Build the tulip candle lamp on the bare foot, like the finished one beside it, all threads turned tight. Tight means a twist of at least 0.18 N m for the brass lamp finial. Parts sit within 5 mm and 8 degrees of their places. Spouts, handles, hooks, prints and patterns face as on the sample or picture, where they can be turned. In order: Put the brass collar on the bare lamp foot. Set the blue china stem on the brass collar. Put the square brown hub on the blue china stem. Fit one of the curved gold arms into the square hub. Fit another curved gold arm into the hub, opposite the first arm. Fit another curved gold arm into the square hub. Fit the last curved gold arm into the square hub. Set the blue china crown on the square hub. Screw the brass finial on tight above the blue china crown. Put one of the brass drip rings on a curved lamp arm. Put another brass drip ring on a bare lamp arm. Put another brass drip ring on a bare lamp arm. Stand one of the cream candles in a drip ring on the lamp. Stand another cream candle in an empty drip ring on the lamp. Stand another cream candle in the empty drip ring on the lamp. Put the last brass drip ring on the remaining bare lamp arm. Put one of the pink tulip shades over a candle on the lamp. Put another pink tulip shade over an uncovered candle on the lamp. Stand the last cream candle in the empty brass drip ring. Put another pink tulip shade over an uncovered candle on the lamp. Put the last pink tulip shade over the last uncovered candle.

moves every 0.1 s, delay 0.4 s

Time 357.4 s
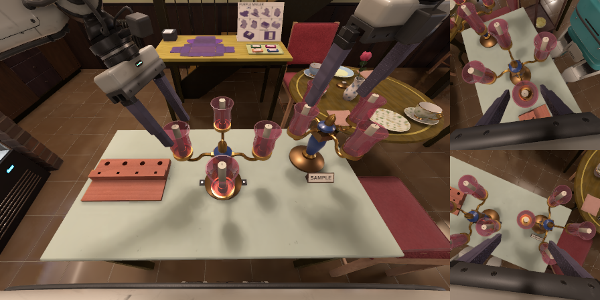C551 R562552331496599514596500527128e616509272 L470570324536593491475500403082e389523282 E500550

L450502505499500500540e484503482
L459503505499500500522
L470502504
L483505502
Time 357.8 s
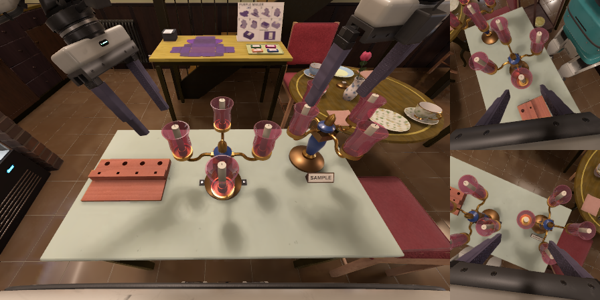C551 R562552331496599514596500527128e616509272 L455563326537593491475501403084e384522277 E500550

L493508501
L499506500
hold
hold
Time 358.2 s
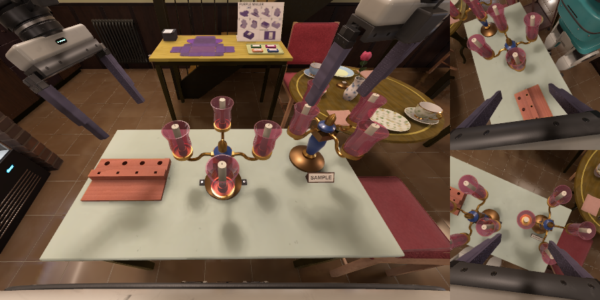C551 R562552331496599514596500527128e616509272 L438564328538592490475500403128e378524271 E500550

hold
hold
hold
hold
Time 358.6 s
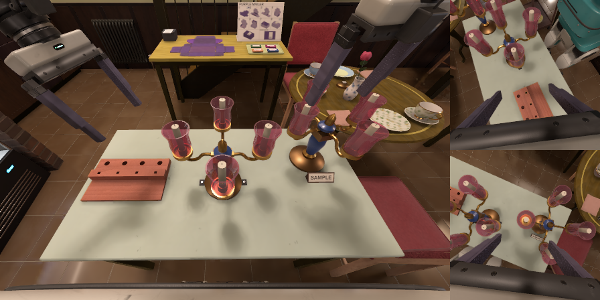C551 R562552331496599514596500527128e616509272 L436566328537592490475500403128e378525270 E500550

hold
hold
hold
hold
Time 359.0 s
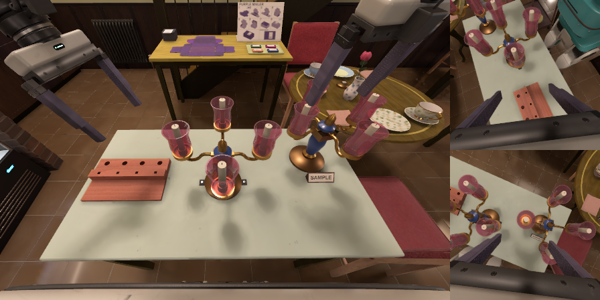C551 R562552331496599514596500527128e616509272 L436566328537592490475500403128e378524270 E500550

hold
hold
hold
hold
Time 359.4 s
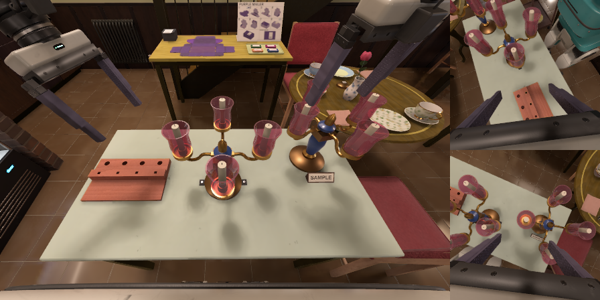C551 R562552331496599514596500527128e616509272 L436566328537592490475500403128e378524270 E500550

done
